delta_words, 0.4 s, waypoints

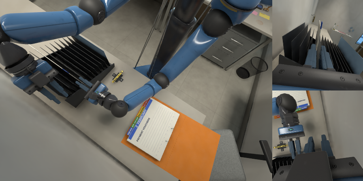R -221 428 139, 39 85 -34, -58 -6 -82, 22. L -199 531 248, -82 5 56, 55 -17 82, 13. Base. Camera 760, 10 92 37, 99 -11 0

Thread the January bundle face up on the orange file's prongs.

R right 0 tipaway 0 L left 62 down 4 away 42 tipaway 0 B500500500
